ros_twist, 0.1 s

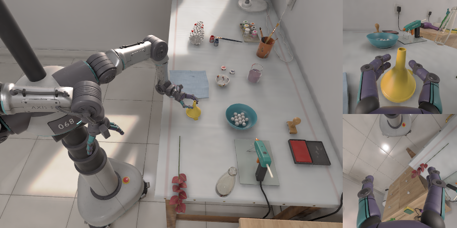R 273 38 323, 0 0 -100, 0 100 0, 83, tips 0 -50 96, 8 49 97, -8 49 97. L 206 483 56, 97 22 -9, 22 -98 0, 29, tips 0 20 96, 8 -20 97, -8 -20 97. Camera 629 -45 869, -44 41 -80, 67 74 0

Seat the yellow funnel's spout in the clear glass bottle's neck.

right_twist: {linear: {x: 0.000, y: 0.000, z: 0.000}, angular: {x: 0.00, y: 0.00, z: 0.00}}
right_gripper: {position: 0.083}
right_thumb: {thumb_x: 0.000, thumb_y: 0.000, thumb_z: 0.000}
right_index: {index_x: 0.000, index_y: 0.000, index_z: 0.000}
right_middle: {middle_x: 0.000, middle_y: 0.000, middle_z: 0.000}
left_twist: {linear: {x: 0.000, y: 0.000, z: 0.000}, angular: {x: 0.00, y: 0.00, z: 0.00}}
left_gripper: {position: 0.023}
left_thumb: {thumb_x: 0.000, thumb_y: -0.034, thumb_z: -0.003}
left_index: {index_x: 0.000, index_y: 0.029, index_z: -0.005}
left_middle: {middle_x: 0.000, middle_y: 0.029, middle_z: -0.005}
